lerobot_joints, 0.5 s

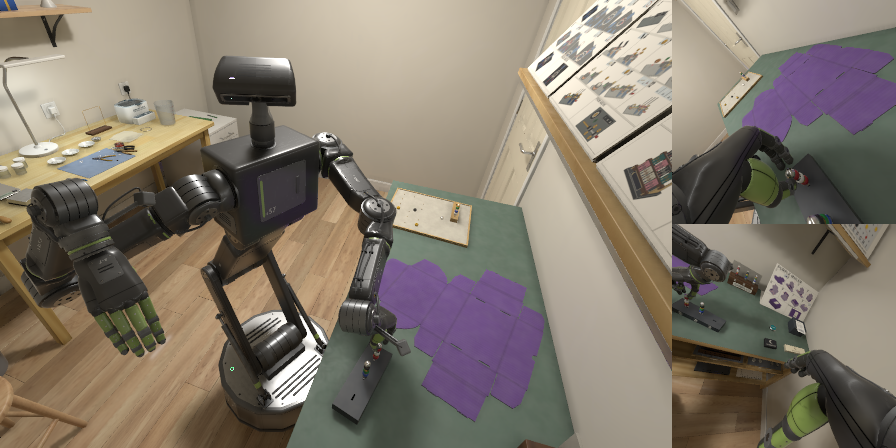R joints -26 68 82 129 93 -110 18, 256 -441 342, 0 0 -100, 100 0 0, 96, tips 15 -12 123, 21 106 124, 4 106 125, -13 107 122, -28 104 102. L joints 80 -15 -95 46 69 -115 154, 500 -25 97, 0 0 -100, 7 -100 0, 18, tips 14 -30 125, 24 -63 125, 7 -63 126, -10 -40 66, -21 -39 60. Torso joints 451. Base. Camera 724 -485 835, -53 60 -60, 72 69 6
{"right_j1.pos": -25.6, "right_j2.pos": 67.9, "right_j3.pos": 82.3, "right_j4.pos": 129.2, "right_j5.pos": 93.5, "right_j6.pos": -110.2, "right_j7.pos": 18.4, "right_grip.pos": 100, "right_thumb_x.pos": 14.9, "right_thumb_y.pos": -12.1, "right_thumb_z.pos": 123.1, "right_index_x.pos": 21.1, "right_index_y.pos": 105.7, "right_index_z.pos": 124.2, "right_middle_x.pos": 3.9, "right_middle_y.pos": 106.3, "right_middle_z.pos": 125.3, "right_ring_x.pos": -12.5, "right_ring_y.pos": 106.7, "right_ring_z.pos": 121.6, "right_little_x.pos": -28.2, "right_little_y.pos": 104.4, "right_little_z.pos": 102.2, "left_j1.pos": 80.4, "left_j2.pos": -14.9, "left_j3.pos": -95.1, "left_j4.pos": 46.4, "left_j5.pos": 69.2, "left_j6.pos": -115.5, "left_j7.pos": 153.9, "left_grip.pos": 18, "left_thumb_x.pos": 14.4, "left_thumb_y.pos": -30.5, "left_thumb_z.pos": 124.7, "left_index_x.pos": 24.2, "left_index_y.pos": -63.3, "left_index_z.pos": 125.4, "left_middle_x.pos": 6.5, "left_middle_y.pos": -62.8, "left_middle_z.pos": 125.6, "left_ring_x.pos": -9.8, "left_ring_y.pos": -40.2, "left_ring_z.pos": 65.9, "left_little_x.pos": -21.0, "left_little_y.pos": -39.0, "left_little_z.pos": 59.8, "t1.pos": 450.5, "forward.pos": 0.0, "left.pos": 0.0, "turn_left.pos": 0.0}

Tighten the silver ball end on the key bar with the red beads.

{"right_j1.pos": -25.7, "right_j2.pos": 67.9, "right_j3.pos": 82.3, "right_j4.pos": 129.2, "right_j5.pos": 93.5, "right_j6.pos": -110.2, "right_j7.pos": 18.4, "right_grip.pos": 100, "right_thumb_x.pos": 14.9, "right_thumb_y.pos": -12.0, "right_thumb_z.pos": 123.1, "right_index_x.pos": 21.1, "right_index_y.pos": 105.6, "right_index_z.pos": 124.3, "right_middle_x.pos": 3.9, "right_middle_y.pos": 106.3, "right_middle_z.pos": 125.3, "right_ring_x.pos": -12.6, "right_ring_y.pos": 106.7, "right_ring_z.pos": 121.6, "right_little_x.pos": -28.2, "right_little_y.pos": 104.3, "right_little_z.pos": 102.2, "left_j1.pos": 80.5, "left_j2.pos": -14.1, "left_j3.pos": -95.5, "left_j4.pos": 48.5, "left_j5.pos": 68.6, "left_j6.pos": -115.0, "left_j7.pos": 152.6, "left_grip.pos": 0, "left_thumb_x.pos": 17.0, "left_thumb_y.pos": -51.2, "left_thumb_z.pos": 118.2, "left_index_x.pos": 22.8, "left_index_y.pos": -51.7, "left_index_z.pos": 122.4, "left_middle_x.pos": 6.0, "left_middle_y.pos": -51.7, "left_middle_z.pos": 121.7, "left_ring_x.pos": -9.7, "left_ring_y.pos": -40.2, "left_ring_z.pos": 62.6, "left_little_x.pos": -20.2, "left_little_y.pos": -39.0, "left_little_z.pos": 56.1, "t1.pos": 450.5, "forward.pos": 0.0, "left.pos": 0.1, "turn_left.pos": 0.0}
